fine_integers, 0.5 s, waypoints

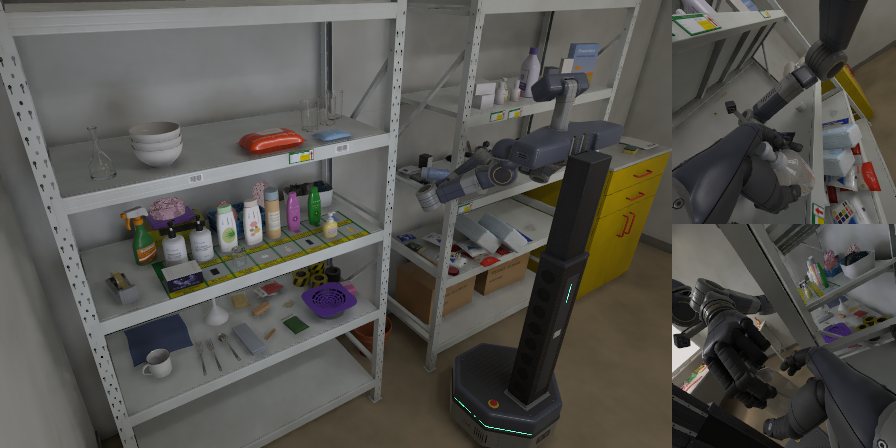R 380 -55 102, -91 22 -36, 25 97 -2, 73, tips 15 2 124, 24 90 126, 6 90 125, -10 41 60, -22 40 54. L 360 -50 125, 25 -23 -94, -40 86 -32, 44, tips 16 -16 124, 23 -76 125, 5 -75 125, -10 -42 57, -22 -42 51. Base. Camera -938 1605 942, 75 -47 -47, -54 -84 0
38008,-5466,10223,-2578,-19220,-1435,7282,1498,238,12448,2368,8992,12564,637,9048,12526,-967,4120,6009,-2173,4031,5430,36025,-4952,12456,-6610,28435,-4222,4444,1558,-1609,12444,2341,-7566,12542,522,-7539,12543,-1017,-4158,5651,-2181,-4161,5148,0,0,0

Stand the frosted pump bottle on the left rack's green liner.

39965,-6116,11223,-2576,-19221,-1438,7356,1493,310,12449,2364,9074,12557,634,9085,12527,-963,4067,6482,-2079,3943,5729,36029,-4872,12511,-6602,28441,-4194,2968,1871,-5572,11132,2127,-5471,12045,526,-5378,11815,-949,-4091,5727,-2169,-4147,5075,18,-20,-1
